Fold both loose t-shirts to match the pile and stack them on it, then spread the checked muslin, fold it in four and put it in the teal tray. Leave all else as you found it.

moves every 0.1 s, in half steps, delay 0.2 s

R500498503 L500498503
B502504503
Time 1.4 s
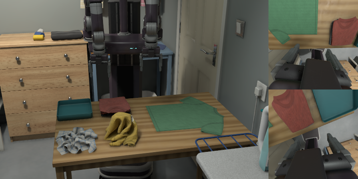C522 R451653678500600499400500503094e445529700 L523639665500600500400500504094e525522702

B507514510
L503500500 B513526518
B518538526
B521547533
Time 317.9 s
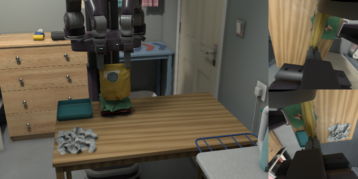C522 R458625634500600500521500402007e431527684 L491625640500600500479500598007e496519691

hold
hold
hold
hold
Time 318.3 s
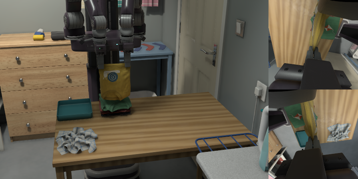C522 R458625634500600500521500402007e431527684 L491624641500600500479500598007e496519691

hold
hold
hold
hold
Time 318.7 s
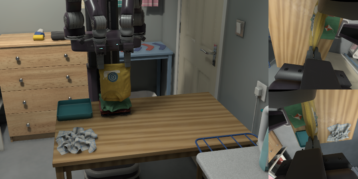C522 R458625634500600500521500402007e431527684 L491625641500600500479500598007e496519691

hold
hold
hold
hold
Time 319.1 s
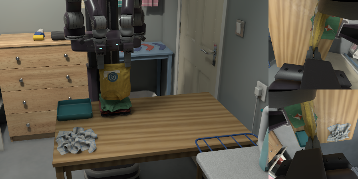C522 R458625634500600500521500402007e431527684 L491625641500600500479500598007e496519691

hold
hold
hold
hold
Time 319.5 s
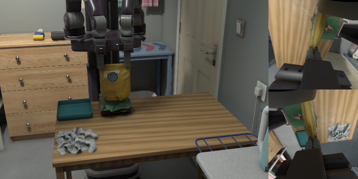C522 R458625634500600500521500402007e431527684 L491625641500600500479500598007e496519691

hold
hold
hold
hold
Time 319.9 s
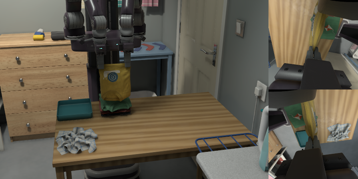C522 R458625634500600500521500402007e431527684 L491625641500600500479500598007e496519691

hold
hold
hold
hold
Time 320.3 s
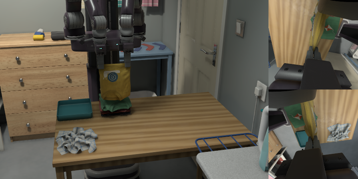C522 R458625634500600500521500402007e431527684 L491625641500600500479500598007e496519691

hold
hold
hold
hold
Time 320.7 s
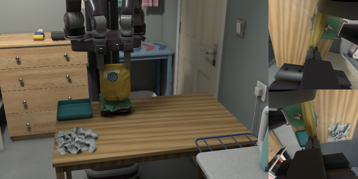C522 R458625634500600500521500402007e431527684 L491625641500600500479500598007e496519691

hold
hold
hold
hold
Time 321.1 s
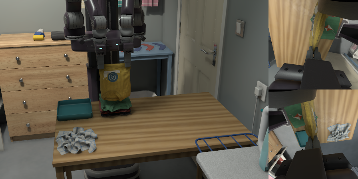C522 R458625634500600500521500402007e431527684 L491625641500600500479500598007e496519691

hold
hold
hold
hold
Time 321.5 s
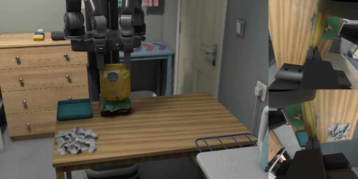C522 R458625634500600500521500402007e431527684 L491625641500600500479500598007e496519691

hold
hold
hold
R503500490 L503500490
R505500475500502500500 L505500475
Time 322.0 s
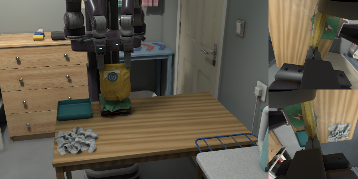C522 R458625634500600500521500402007e431527684 L491625641500600500479500598007e496519691

R507502464 L508504465500502500500
R508508460500502500500e511516465 L509508458e504516485
R508512460500504500500 L509510458500502500500
R506514465 L508514465501502498500
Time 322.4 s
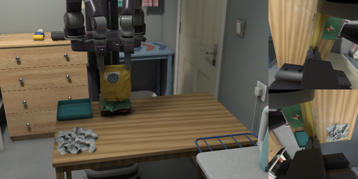C522 R459625629500600500521500402007e432529680 L492625636500600500479500598007e496522687

R505516475e509516474 L506518474498502499500e500520484
R504522483 L504522483498502499500e501526480
R503532487 L503530487
R501538490 L502538491
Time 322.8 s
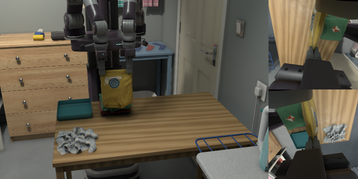C522 R461629621500600501519501402007e435533673 L493629627500600500480500598007e497528682

R500534494 L501536496
R500526500498502499500 L501526498
R500512503 L500512503
hold
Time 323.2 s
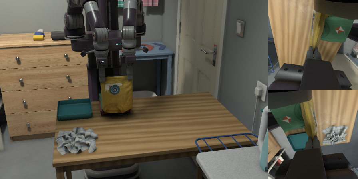C522 R461637618500600501519501402007e436539669 L494637624500600500481500598007e497534677

hold
hold
hold
hold
